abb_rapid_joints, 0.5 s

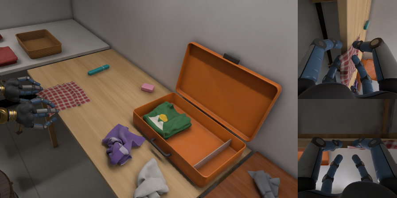R joints 84 27 -143 90 -62 -52 56, 602 -107 8, 93 -1 -37, 27 71 65, 47, tips 0 -33 179, 33 0 179, 0 34 179, -34 0 179. L joints 48 46 -144 90 -43 -74 -13, 606 131 7, 93 -1 -37, 27 70 66, 47, tips 0 33 179, 33 0 179, 0 -33 179, -31 0 179. Torso joints 499. Base. Camera 369 -1096 850, 54 58 -61, 77 -63 8
T_ROB_R: MoveAbsJ [83.6,26.5,-143.2,89.6,-61.8,-52.5,55.8], vmax, fine, tool0;
T_ROB_R: g_MoveTo 47.2;
T_ROB_R: Set_thumb [0.0,-32.7,179.1];
T_ROB_R: Set_index [32.8,0.0,178.9];
T_ROB_R: Set_middle [0.1,34.1,178.9];
T_ROB_R: Set_ring [-34.2,-0.1,178.9];
T_ROB_L: MoveAbsJ [48.1,45.9,-143.9,90.2,-43.1,-73.9,-13.0], vmax, fine, tool0;
T_ROB_L: g_MoveTo 46.6;
T_ROB_L: Set_thumb [0.0,33.3,179.2];
T_ROB_L: Set_index [33.2,0.0,178.9];
T_ROB_L: Set_middle [0.4,-32.9,178.9];
T_ROB_L: Set_ring [-31.1,0.0,179.4];
Set_torso [499.3];
Set_base [0.0,0.0,0.0];

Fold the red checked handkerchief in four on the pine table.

T_ROB_R: MoveAbsJ [83.6,26.5,-143.5,89.8,-61.8,-52.8,55.7], vmax, fine, tool0;
T_ROB_R: g_MoveTo 39.8;
T_ROB_R: Set_thumb [0.0,-29.9,179.0];
T_ROB_R: Set_index [29.9,0.0,178.9];
T_ROB_R: Set_middle [0.1,30.0,178.9];
T_ROB_R: Set_ring [-30.1,-0.1,178.8];
T_ROB_L: MoveAbsJ [48.1,45.8,-143.9,90.4,-43.1,-74.1,-13.2], vmax, fine, tool0;
T_ROB_L: g_MoveTo 31.4;
T_ROB_L: Set_thumb [0.0,27.1,177.6];
T_ROB_L: Set_index [25.9,0.0,176.9];
T_ROB_L: Set_middle [0.4,-25.5,177.0];
T_ROB_L: Set_ring [-24.9,0.0,177.0];
Set_base [-0.1,0.0,0.0];
